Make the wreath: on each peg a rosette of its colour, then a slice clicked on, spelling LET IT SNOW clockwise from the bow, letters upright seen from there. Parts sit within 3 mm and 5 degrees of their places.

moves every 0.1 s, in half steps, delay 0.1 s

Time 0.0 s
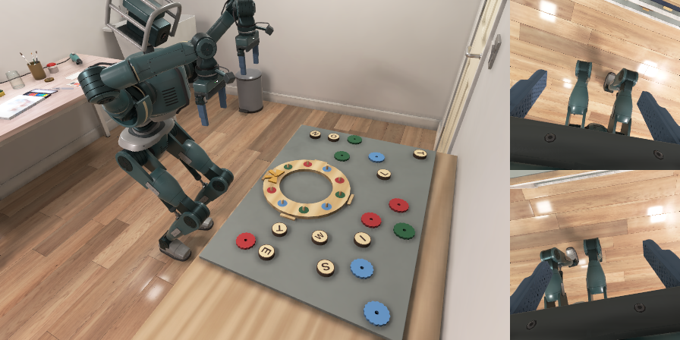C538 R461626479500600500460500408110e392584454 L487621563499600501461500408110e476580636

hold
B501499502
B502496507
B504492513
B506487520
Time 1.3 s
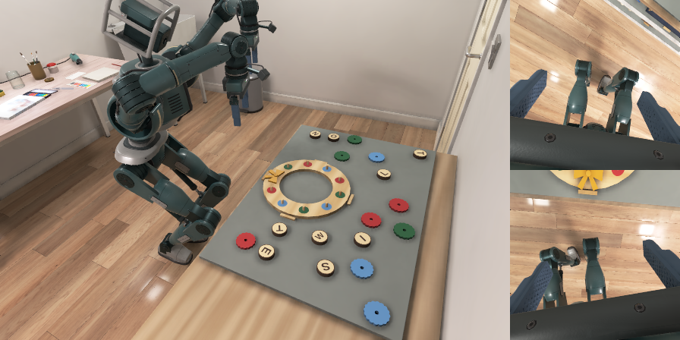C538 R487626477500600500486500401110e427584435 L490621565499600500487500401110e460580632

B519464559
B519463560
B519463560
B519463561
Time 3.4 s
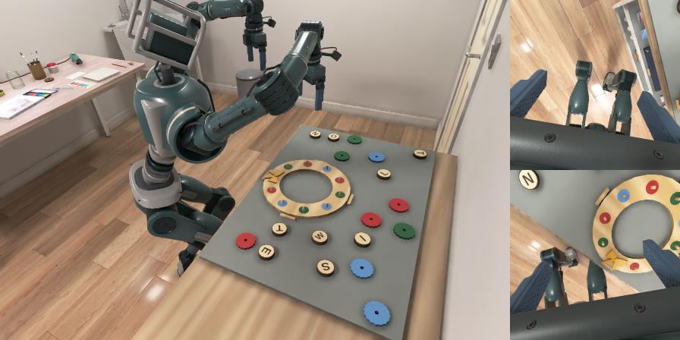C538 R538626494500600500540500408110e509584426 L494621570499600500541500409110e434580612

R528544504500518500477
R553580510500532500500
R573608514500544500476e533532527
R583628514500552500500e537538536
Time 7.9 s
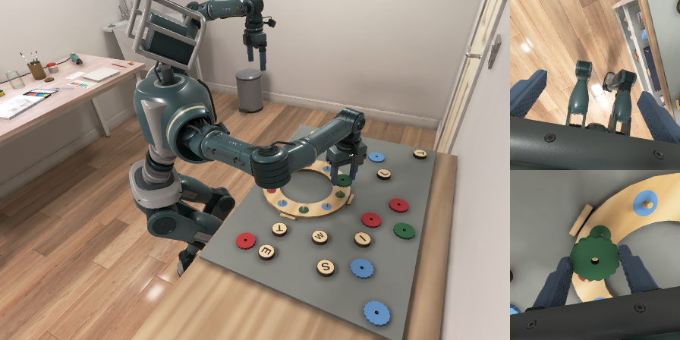C538 R561673447500600500406500466056e504617398 L494621570499600500541500409110e434580612

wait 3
R495504491
R490510482
R492514485
R495518491
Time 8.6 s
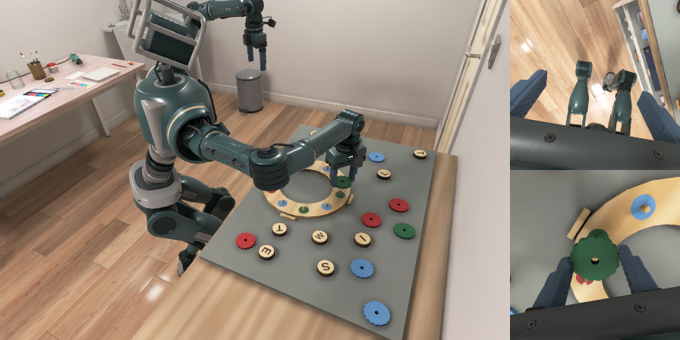C538 R560675444500600500406500466056e502618396 L494621570499600500541500409110e434580612

R499524496
R500528498
R500528500
R498526500
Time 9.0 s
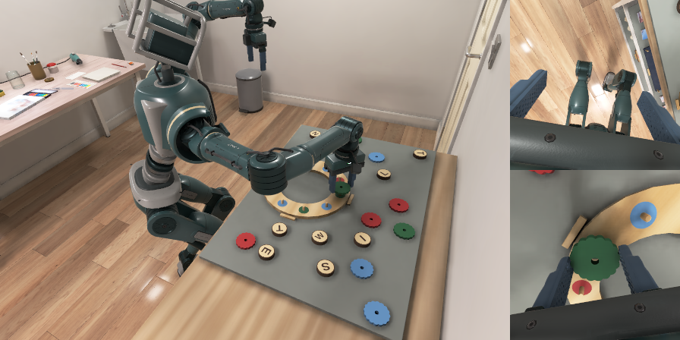C538 R559680444500600500406500466056e502620396 L494621570499600500541500409110e434580612

R500522500
R500520500500502500500
hold
hold
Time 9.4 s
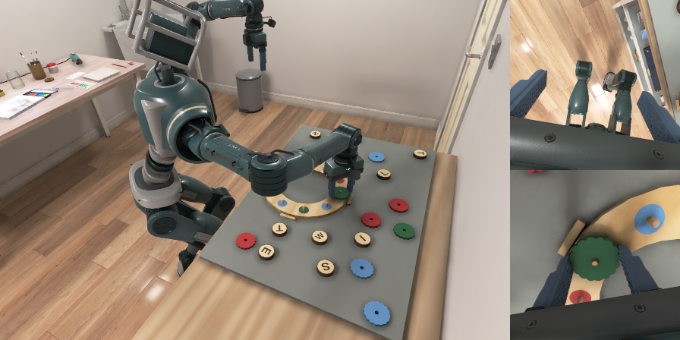C538 R559685444500600500406500466056e503620396 L494621570499600500541500409110e434580612

R500500500
hold
R500500500500500500510
R500500500500500500508
hold
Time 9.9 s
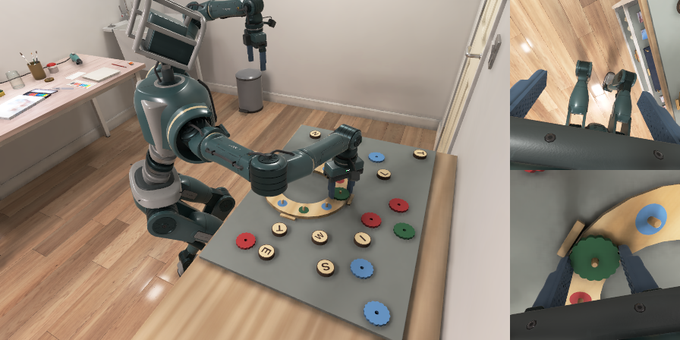C538 R559685444500600500406500466064e503620396 L494621570499600500541500409110e434580612

hold
R500496500
R500478500
R502460498500502500500
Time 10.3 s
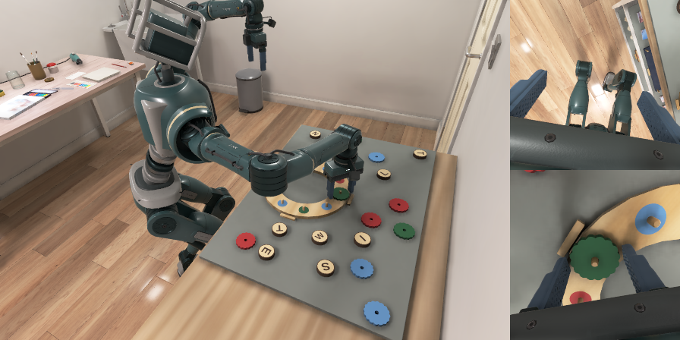C538 R559683444500600500406500466064e502620396 L494621570499600500541500409110e434580612

R517454496502512500500
R536458491504526501503
R565476483506550501500e523476525
R590492474508572501503
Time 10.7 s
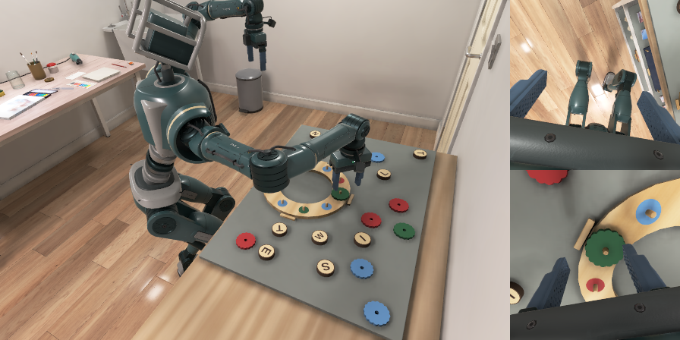C538 R567675441500600503401500487067e505617398 L494621570499600500541500409110e434580612

R607500469510584499500
R612504467510588499500
R609508469508586497500
R603516472507580495500
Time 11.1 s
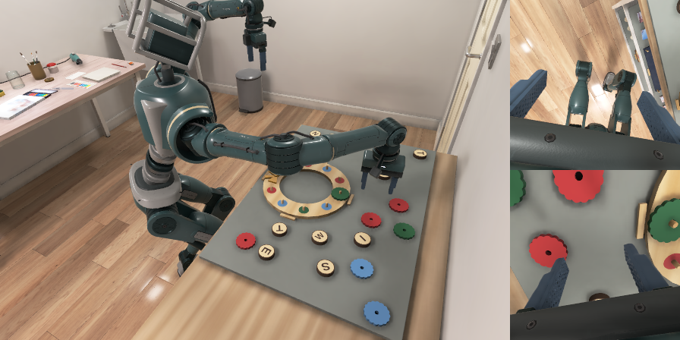C538 R590675434504600509412499548068e515615411 L494621570499600500541500409110e434580612

R578522477505562495500
R549522485505540495500
R523514493503520496500
R508506497
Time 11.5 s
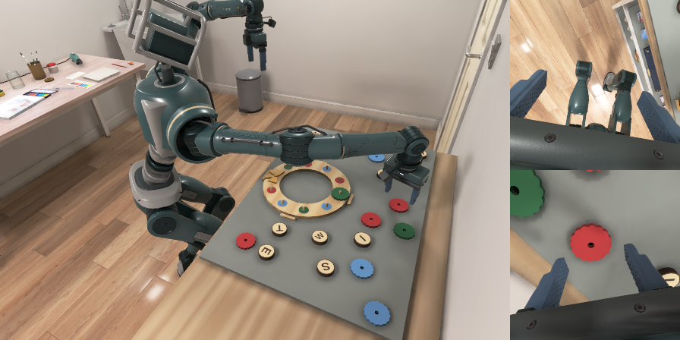C538 R602679431510599510433499574068e522619420 L494621570499600500541500409110e434580612

R502502500
hold
R500502500
R500512498
R500526498
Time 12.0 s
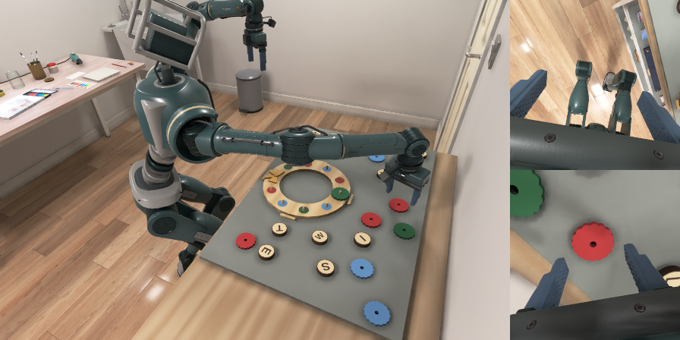C538 R602679431510599510433500574068e522620421 L494621570499600500541500409110e434580612

R500534498
R500534500
R500526500
R500516500
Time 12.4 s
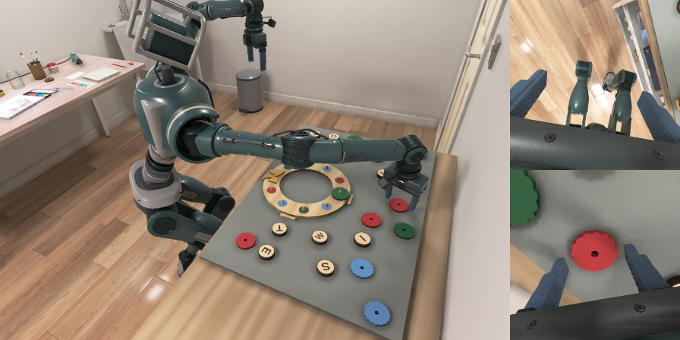C538 R602686430510599509433500574068e522623421 L494621570499600500541500409110e434580612

hold
hold
R500500500500500500484
hold
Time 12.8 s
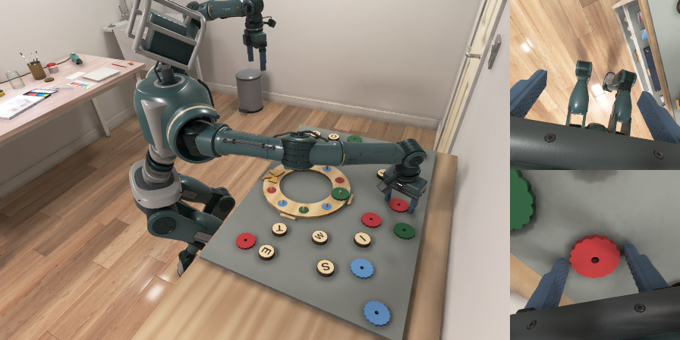C538 R602687430510599510433500574068e522623421 L494621570499600500541500409110e434580612

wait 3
R500500500500500500494
hold
hold
R500480500
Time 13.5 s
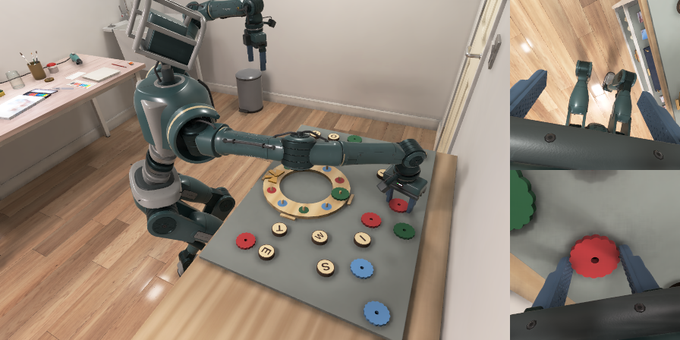C538 R602687430510599510433500574057e522623421 L494621570499600500541500409110e434580612

R498458502
R484442512500502500500
R468442524500504500500
R446456541500506500500e463462448
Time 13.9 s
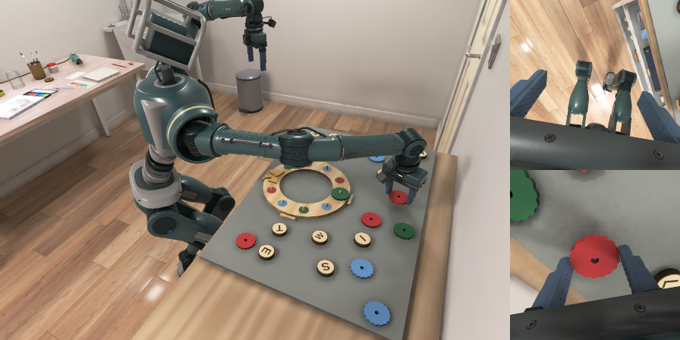C538 R599677433511599509434500575057e519617416 L494621570499600500541500409110e434580612

R428474554500508500500e459468446
R412486566500510502500e459486448
R401496575500510502500e464508453
R398500579500510502500
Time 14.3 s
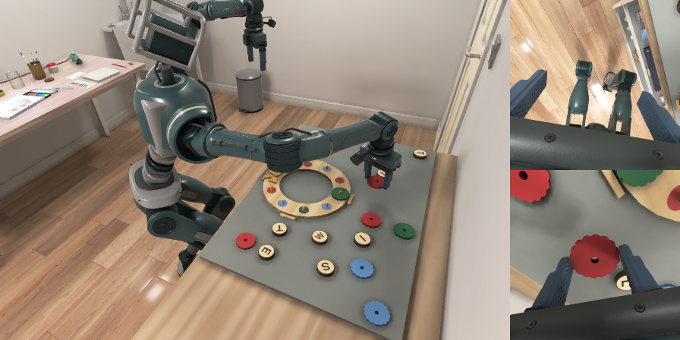C538 R581673447512599508439500580057e510614405 L494621570499600500541500409110e434580612

R400500577500512502500
R418500563500510502500
R444500543500506502500
R469502522
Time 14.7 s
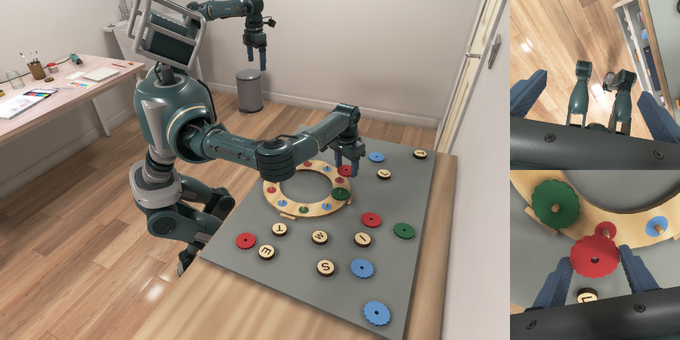C538 R564673461512599507445501584057e507615401 L494621570499600500541500409110e434580612

R489502509
hold
R500500500
hold
hold
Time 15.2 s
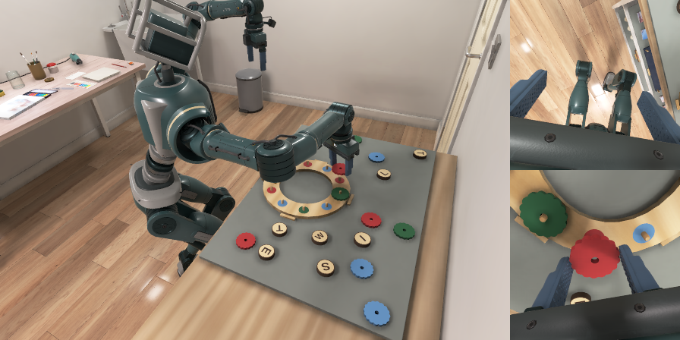C538 R562673462511599507445500584057e507615401 L494621570499600500541500409110e434580612

hold
R502514502
R504526503
R504532501
R502530500
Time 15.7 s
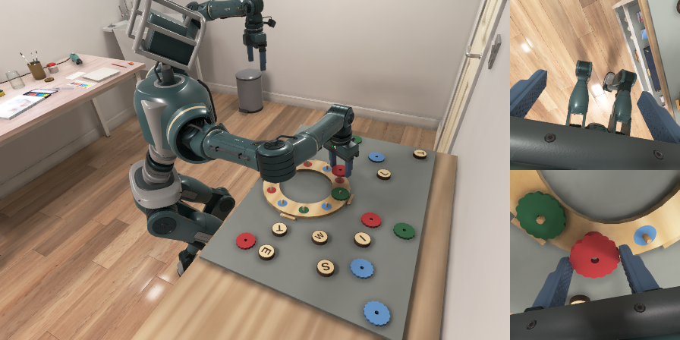C538 R563677462511599507445500584057e508616402 L494621570499600500541500409110e434580612

R500528500
R500524500
R500522500
R500520500
